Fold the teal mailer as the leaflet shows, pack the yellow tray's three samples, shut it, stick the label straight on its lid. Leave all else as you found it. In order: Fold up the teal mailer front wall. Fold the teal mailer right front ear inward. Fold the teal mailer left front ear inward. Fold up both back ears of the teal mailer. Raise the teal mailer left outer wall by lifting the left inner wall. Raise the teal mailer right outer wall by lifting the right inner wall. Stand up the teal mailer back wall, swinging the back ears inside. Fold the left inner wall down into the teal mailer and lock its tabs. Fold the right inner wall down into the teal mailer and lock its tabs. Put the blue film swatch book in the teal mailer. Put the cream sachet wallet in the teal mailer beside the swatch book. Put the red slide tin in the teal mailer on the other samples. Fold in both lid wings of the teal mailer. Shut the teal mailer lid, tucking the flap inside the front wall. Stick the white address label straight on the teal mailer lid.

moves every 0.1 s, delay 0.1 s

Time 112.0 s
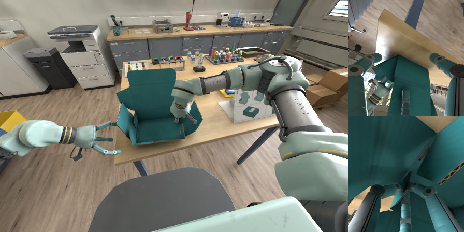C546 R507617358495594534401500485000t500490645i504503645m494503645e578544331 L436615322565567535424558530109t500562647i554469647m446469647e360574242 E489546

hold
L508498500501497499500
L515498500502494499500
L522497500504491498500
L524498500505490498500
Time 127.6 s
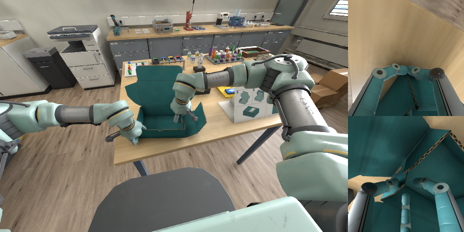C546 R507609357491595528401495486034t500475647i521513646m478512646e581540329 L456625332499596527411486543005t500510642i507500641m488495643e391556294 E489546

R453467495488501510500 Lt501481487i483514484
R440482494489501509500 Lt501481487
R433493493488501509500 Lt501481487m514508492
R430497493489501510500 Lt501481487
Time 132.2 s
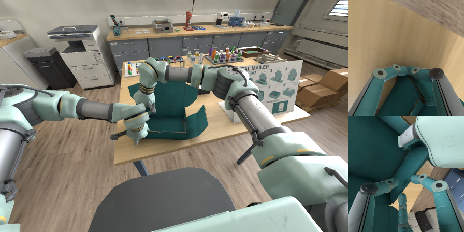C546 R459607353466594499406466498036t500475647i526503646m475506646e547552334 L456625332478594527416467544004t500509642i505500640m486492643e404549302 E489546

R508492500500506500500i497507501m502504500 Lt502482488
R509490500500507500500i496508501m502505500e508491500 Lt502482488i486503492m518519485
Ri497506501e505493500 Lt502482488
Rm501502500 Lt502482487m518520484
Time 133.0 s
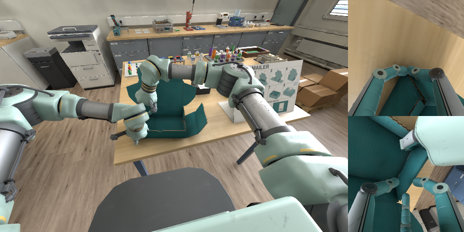C546 R462604354466594502406466505034t500475647i522513647m478512647e550549334 L456625332478594527416467544004t500510642i505499640m486493643e404549302 E489546

R497503499500497500500 Lt502483488m518520484
R495507499500496500500 Lt502483488i487501493m518521484
R496511499500496500500 Lt501483488
R498511499 Lt501483488
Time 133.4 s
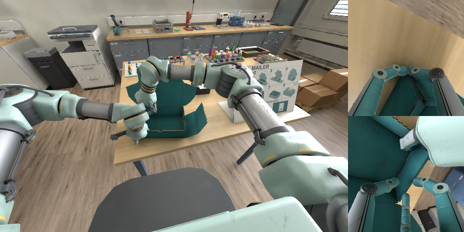C546 R461606354466594500406466502034t500475647i522513647m478512647e549551334 L456625332478594527416467544004t500510642i505499640m486493643e404549302 E489546

R500511499 Lt501483488i486501493
R501511499 Lt501483488i486500493m518521483
R501513499 Lt501483488
R501516499 Lt501483488
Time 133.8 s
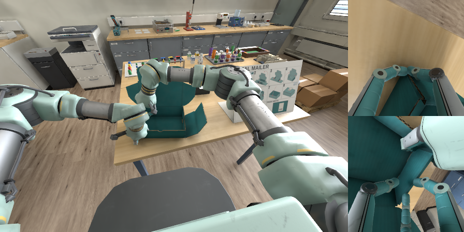C546 R461608354465594500406465501035t500475647i521514646m478513646e549552335 L456625332477594527416467544004t500510642i505499640m486493643e403550303 E489546

R500518499i500498501 L500500500501500502500t501483488m518522483
R500521499 L500500500501500503500t501482488i487499494
R499524499i500497501 L501500500501500505500
R499526499 L501500500501500505500
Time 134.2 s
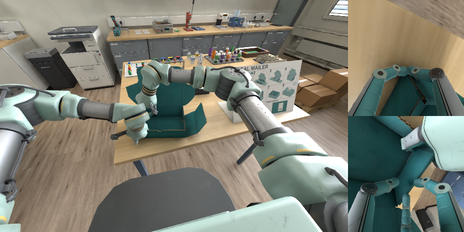C546 R460608355463593501407463501035t500475647i522514645m478513645e549554335 L455625333476593527417466544004t500510642i505499640m486493644e404550304 E489546

R499526499i500497502m501498502 L501501500501500505500
Ri500496503 L501501500501500505500
Rm500498503
R499500501500500500500t500498500i501496504m498499503 L499500501500500500500
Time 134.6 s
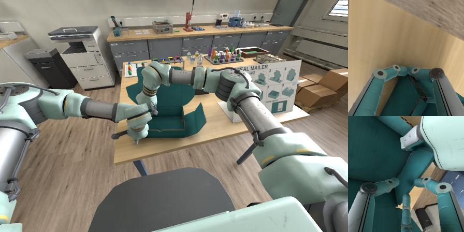C546 R460609355462593501407462500036t500475647i523515645m479514645e550554336 L455625333473592526418463543004t500510642i505499641m486493644e406549305 E489546

Ri501496504 Lt501482488i487498494m518524482
Rm497499503
Rm497499501
Rm497500501
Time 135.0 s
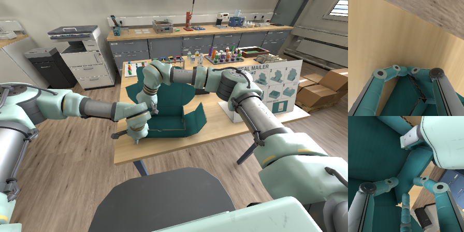C546 R460608355461592500408461500036t500473647i523512648m477512648e551554335 L456625332475593525417465544004t500510642i505499641m486493644e405549304 E489546

Rt500502500i500498501m499500500 Lt501482488i487497495
R499500498500500497500
R499496497500499495500i500498500m501500499
R497494497500499494500
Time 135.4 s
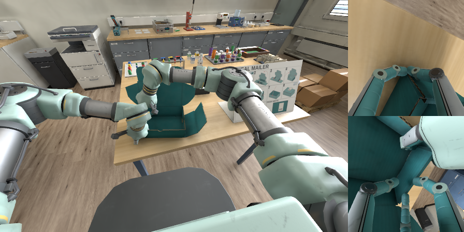C546 R460607354463593500407463500035t500475647i522512648m477512648e550553334 L456625332474593525417465544004t500510642i505498641m486493644e405549304 E489546

R496494497501499495500m501501499
R497498497 Li487496495m518524481
R499504498i499502499
R500508499
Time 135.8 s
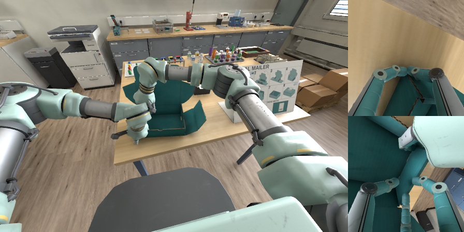C546 R460607354467594500406467499034t500475647i522510647m478513647e547551334 L456625332474593526417465544004t500509642i504498641m485493644e406549303 E489546

R501512499i499503499m501500500
R501513498
R501515498i501502500
R500516498 L500501498502501502500
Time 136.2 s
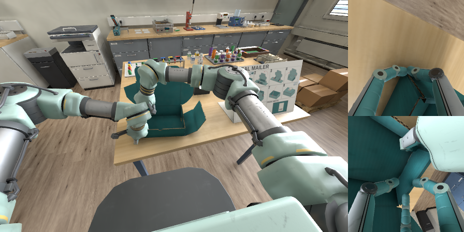C546 R460608354466594501406466499034t500475647i520513645m477513646e547552334 L455625332474593525417465543004t500509642i504498641m486493644e405549303 E489546

R499518498m502499500 L500501498502501503500i488495495m519524480
R499520497i502500502 L501501499502501504500
R499522497m502498501 L501501499502502505500
R498522497i502499503 L501501499502502506500
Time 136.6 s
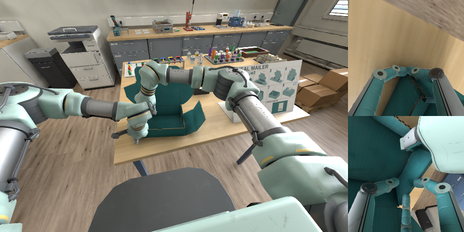C546 R459609355464593502407464499035t500475647i521514644m477514646e548553335 L455625333472593524417464543004t500510642i505498641m486493644e406549305 E489546

Ri502499504 L501501498502502507500
L501502498t500482487i488495496m519525480
Rm503497502
Ri503499505
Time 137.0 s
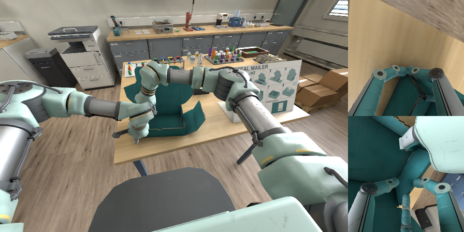C546 R459609355464593502407464499035t500475647i521513645m478514646e548554335 L455625333470592524418462543005t500509642i505497641m486493644e407548306 E489546

Rm503497502
Ri503499505
Li489494496m519525479
R498523497i504499505m503497501 Lt500486491i492493499m516522484
L500502498502502505500t500491494i497493500m511517489
Ri505499505 L501502498502502506500t500494496i500493502m507513493
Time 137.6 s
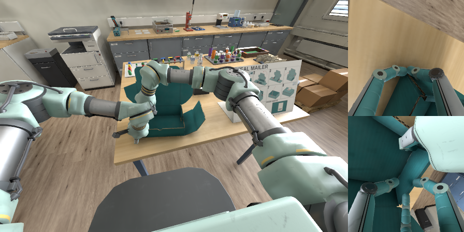C546 R459608355463593501407463499034t500475647i520513646m478513647e548553335 L455625334470592524418462543006t500510642i505496642m486493644e407548306 E489546

Lt500496498i503495502m505510496
Ri506499504 L500502498502502506500t500498499i505500502m503507498
Rm504497500 Lt499500500i502504499m501503499
Ri507499504 Lt500501500i501504499m501502499
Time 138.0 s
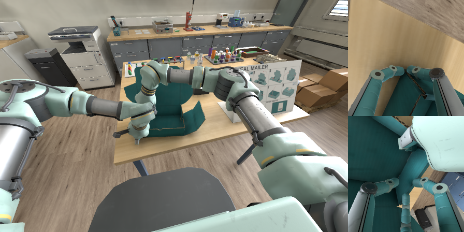C546 R459608355463593501407463499034t500475647i520513646m478513647e548554335 L455625334468592524419460542010t500511643i508493644m485493644e409548306 E489546

Li501502499m500502499
Ri507499504m504496499 Li502500501m500501500
Lt500498500i501500501m502502500
Rt500499500i508499504m503497499
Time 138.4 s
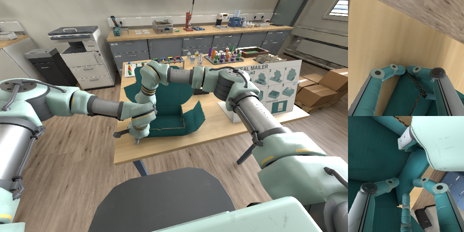C546 R459609355463593501407463499033t500475647i520513646m479512647e548554335 L455625334467591524419459542011t500512643i510495644m484493644e409548307 E489546

R498516498499499495500t500497500i511500504m500499500 L500502497t500492496i491505494m511507494
R498506500500498496500i514500505m497502500 L500501497t500487493i485509490m517511489
R498496500500497496500i515500506m496502500 Lt500495497i495503497m508505496
R498486499501497497500i515500506m495503501 L500500497t500502500i503498502m499500500
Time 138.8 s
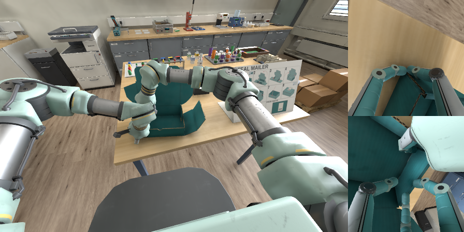C546 R460608355465594499406465498035t500472647i521513646m479511646e547553334 L455625333467591524419459543007t500511643i507497642m485493644e410547306 E489546

R498484498i515501505 Lt500503500i505497502m498499500
Ri512502502m498502500 Lt500504501i505496502m497498501
Ri499501499m500501500 Lt500505501i505496501m496498501
Ri492500497 L501499498501501502500t500512502i512493502m490494502
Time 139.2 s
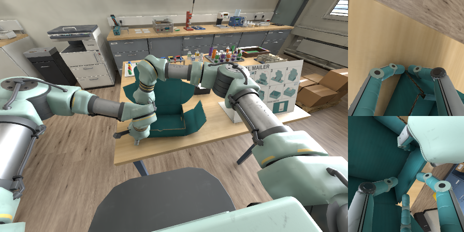C546 R460605354467594499406467496046t500472647i534514650m476514647e547549334 L456625332466590525420458543016t500515644i512493644m482492645e411546306 E489546

Ri491500497 Lt500520502i518490502m480487501
Lt500517502i516491502m478485501
Ri497500499 Lt500511501i511493501m479485501
Li509494501m484487501
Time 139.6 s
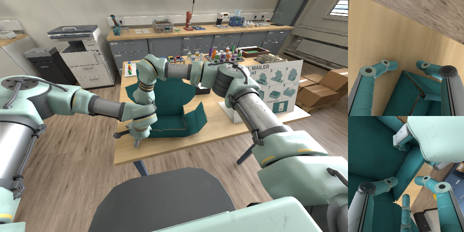C546 R460605354467594499406467496041t500472647i525514647m476514647e547549334 L456624332465590526421457543053t500535646i527485645m466483644e412546306 E489546

Li509494501m488488501
Li508494502m491489502
L500503499i508494502
R501500499 Li507494502m494490503
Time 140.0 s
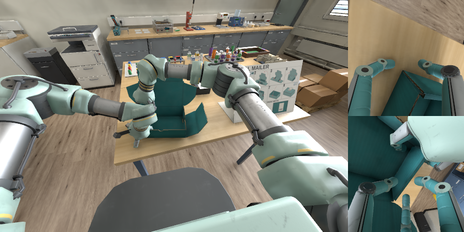C546 R460605354467594499406467496041t500472647i525514647m476514647e547549334 L456624333465590527421457543061t500537647i531483646m461480645e412546306 E489546

Li507494502m495491503
Li507494502m497491503
Lm498492502
Li505494501m499492502
Lm500492502
R506497499501499500500t500495500i504503500m495502500 Li505493501m500492502
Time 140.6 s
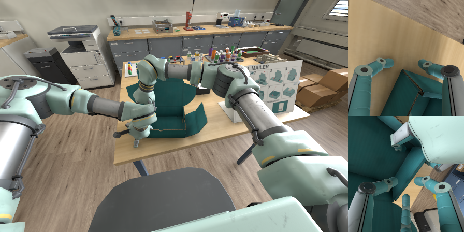C546 R460605354467594499406467496041t500472647i525514647m476514647e547550334 L456624333466590527421457543063t500537647i533482646m461479647e411546306 E489546

R524491500503497502500t500488500i510506500m489506500 Li504493501m501493502
R543485500505495503500t500489500 L499499497t500495500i497499501m505499501
R558481495506493505500 L499479497i496501500m511505500
R564482488506493505500 L499459498498498501500t500495500i491504500
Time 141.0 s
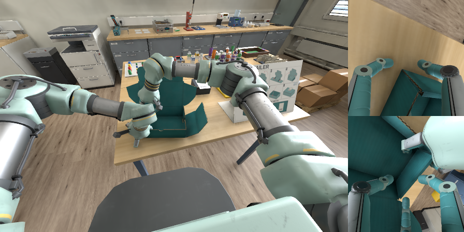C546 R470602354464593501407465490063t500460647i534519647m466520647e559548334 L456623332466590526421457543058t500533647i532481647m465479648e411545306 E489546

R565482483506492505500 L500442500498494497500t500495500i495503500m511506499
R565482480506492505500 L503441501497490492500i495503500m506504499
R565483480507492505500 L510452509495485488500t500496499i495503498m505504498
R564484481506493505500 L519465518494483486500t500499500i499501500m501501500
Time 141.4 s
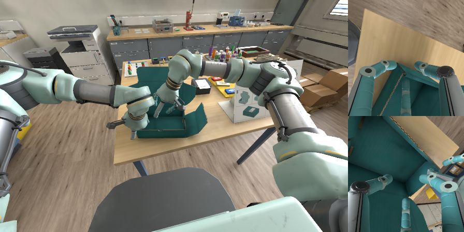C546 R490596349459591505410460480065t500460647i535520647m465520647e582547329 L456606333469593521415463537041t500528646i525485646m475486646e408535303 E489546

R564485482506493505500 L528479527494481485500t500496499i495503499m505503499
R564486483506492505500 L533489531494481485500t500492497i490506496m510506496
R565489484507492505500 L535496533495481485500t500501500i501500500m499499500
R566492485507492505500e563504454 L535500533495481485500
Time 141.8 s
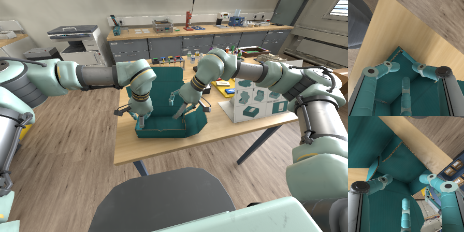C546 R510592344453588508415457470065t500460647i535520647m465520647e604548318 L466601342481598509404480521028t500523645i519489644m481489644e414537305 E489546

R566495486506493505500 L533506531495481484500t500505502
R566496487506492505500 L529515527495483485500m498499501
R566497487506492505500 L520525519496487489500i501499501
R566499488507492505500 L511535511
